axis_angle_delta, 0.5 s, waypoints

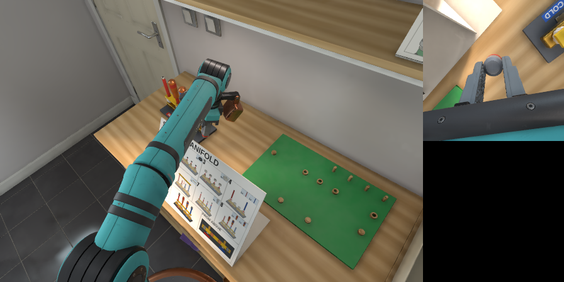R 564 340 167, -24 12 -96, 47 89 -1, 25. Base. Camera 269 -177 833, 32 54 -78, 76 -64 -13

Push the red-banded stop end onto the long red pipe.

position: -4.7 19.9 5.6; rotation: 0.02 0.01 -1.00 31.6; gripper: 1.7
